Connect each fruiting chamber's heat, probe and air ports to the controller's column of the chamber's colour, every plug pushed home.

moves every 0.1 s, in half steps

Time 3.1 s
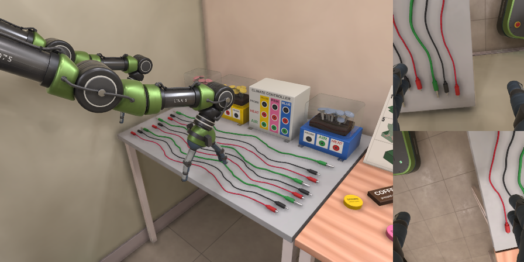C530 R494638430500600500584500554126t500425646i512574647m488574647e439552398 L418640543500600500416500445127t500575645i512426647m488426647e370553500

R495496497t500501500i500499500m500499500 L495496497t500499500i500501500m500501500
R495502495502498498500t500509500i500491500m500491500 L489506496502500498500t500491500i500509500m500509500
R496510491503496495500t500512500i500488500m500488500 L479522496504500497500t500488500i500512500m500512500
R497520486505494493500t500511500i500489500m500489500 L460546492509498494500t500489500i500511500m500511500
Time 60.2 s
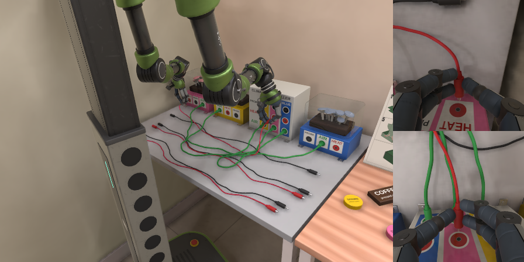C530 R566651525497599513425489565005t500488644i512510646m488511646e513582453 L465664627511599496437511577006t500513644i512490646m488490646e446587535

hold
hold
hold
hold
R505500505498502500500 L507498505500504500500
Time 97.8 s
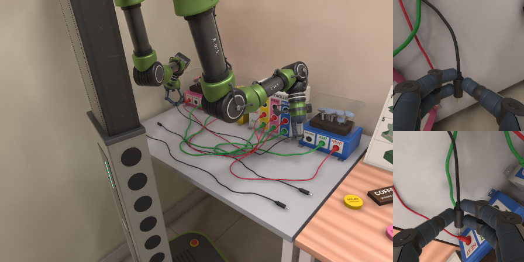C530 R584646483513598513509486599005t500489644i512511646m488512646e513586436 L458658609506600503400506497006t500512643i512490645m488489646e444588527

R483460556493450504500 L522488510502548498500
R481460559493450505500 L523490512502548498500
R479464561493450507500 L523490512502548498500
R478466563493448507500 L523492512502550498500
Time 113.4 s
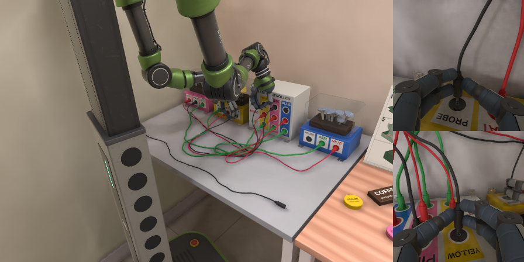C530 R559638536489598519425479563005t500488644i512510645m488511646e514580458 L529665567521597486437525574006t500512644i512490646m488488645e452588524

R513498512 L513498512
R510496510 L512496510
R510494508 L510496510502500500500
R512494510 L513494512
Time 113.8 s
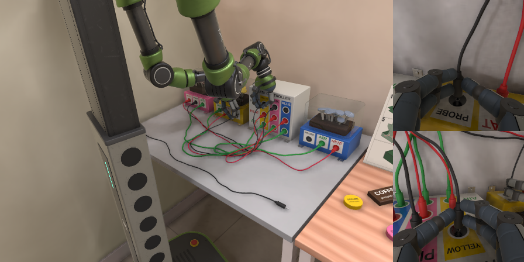C530 R560638538489598519425479562005t500488644i512510645m488511646e515579460 L530664568521597486437524574006t500512644i512490646m488488646e454587525

R514496511 L515496513
R515496513502500498500 L515496513
R515496513 L515496515
R515496515 L518496517
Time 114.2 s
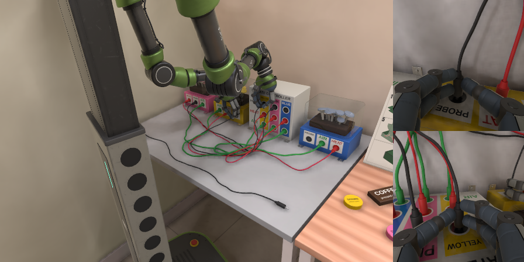C530 R561638539489598519425479562005t500488644i512510645m488511646e516578462 L531664569520597486437524574006t500512644i512490646m488488646e456587526

R518498519 L520498518
R516500517t500516492i500487494m500486494 L522498520
R515504515t500509496i500489495m500491496 L520500518
R515504515t500505498i500493497m500494498
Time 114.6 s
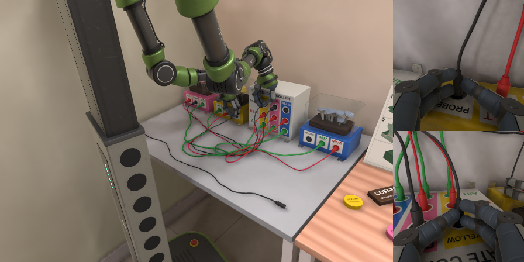C530 R562637539489598519424480562000t500493642i512510646m488509645e517577464 L532664570520597486437524574006t500511643i512489646m488488646e458586527

R513506514t500501500i500496498m500497499 L517500515
R505506507t500498501i500498499m500500501 L510500508
R498508498 L504500501
R493508495500500500500i500498500 L500500498
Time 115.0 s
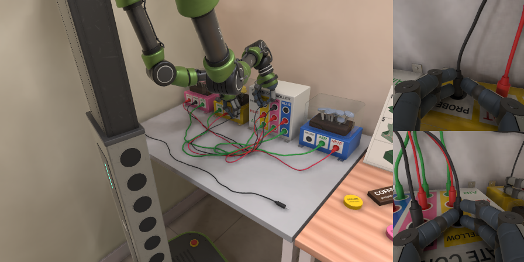C530 R563637540490598520424479562000t500492642i512511645m488509645e517577463 L532664570521597486437524574005t500511643i512489646m488489646e457587527

R492508491 L497500496
Rt500499501
Rm500501500
L500500498
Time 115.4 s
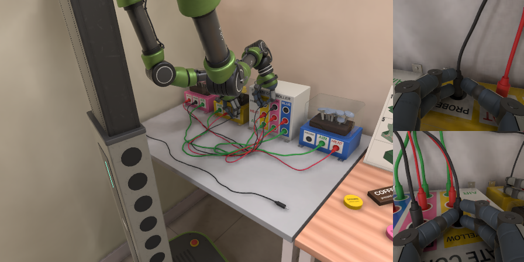C530 R562637540490597520424479562001t500492643i512510645m488509645e516578462 L532664570521597486437524574005t500511643i512489646m488489646e456587526

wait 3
R497502496i500499500 Lt500484493i500513494m500513495
R500500498500500500500i500499500 L502498498t500494497i500505497m500505498
R502498500t500499500i500502500m500501500 Lt500504501i500496500m500496500
Rt500497500i500503500m500503500 Lt500508502i500492501m500493501
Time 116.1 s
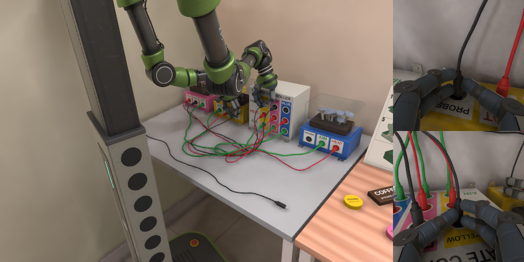C530 R562637539490598519424479562002t500491643i512511646m488510645e516578462 L532664570521597486437524574008t500513644i512489646m488488646e456587526

Rt500496500i500504500m500504500 Lt500508502i500492501m500493501
R500500498t500496500i500504500m500504500 L500500498t500508502
Lt500503500i500498500m500498500
Rm500503500 Lt500500499
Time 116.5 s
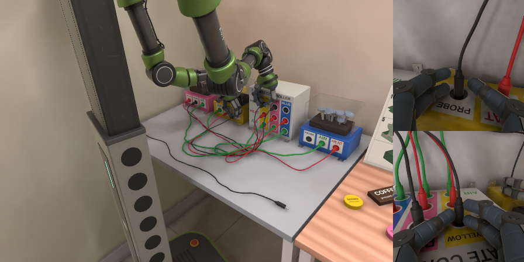C530 R563637539490598519424479562011t500486643i512516646m488514645e516578462 L532664570521597486437524574023t500521645i512481647m488481646e456587526

Lt500499500
Rm500502500 Lt500499500
hold
R497498496m500499500
Rt500498501i500501500m500501501
Rt500497502m500502501
Rt500496502i500502501
Rt500496502m500502501
Rt500497501
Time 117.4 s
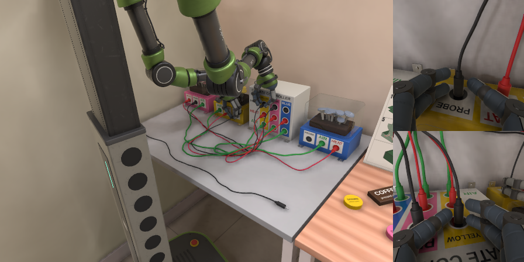C530 R562637539490598519424479562018t500482645i512518646m488517646e516579462 L532664570521597486437524574022t500520645i512481646m488481646e456587526

Ri500501500
R499488494i500501500m500501500 L494488499
R499470484t500499500 L486472503
R497456462500504500500 L466456505500498500500
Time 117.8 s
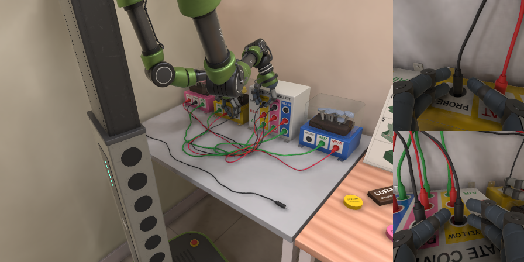C530 R562635538490598520425479562020t500481646i512518646m488518647e516579461 L531662570521597486437524574022t500520645i512481646m488481646e455587526

R490450429500512500500 L438446506500490502500
R484458397498524500500 L408450508501480504500
R481474371498534500500 L383462509501470504500
R482490357498540498500 L369476510499462506500
